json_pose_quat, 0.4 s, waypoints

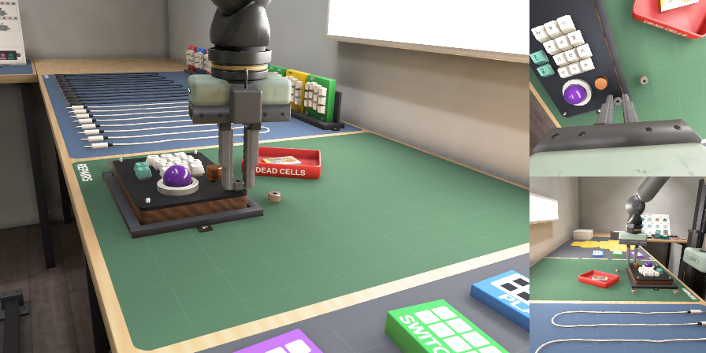R 173 -452 45, 0 0 -100, -19 -98 0, 15. Base. Camera -315 -247 235, 84 -42 -34, -43 -90 3
{"arm": {"position": [0.173, -0.452, 0.045], "rotation": [0.000, 0.995, -0.097, 0.002], "gripper": 0.015}, "base": [0.000, 0.000, 0.000]}

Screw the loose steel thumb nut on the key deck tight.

{"arm": {"position": [0.172, -0.452, 0.044], "rotation": [-0.003, 0.895, -0.447, -0.002], "gripper": 0.000}}
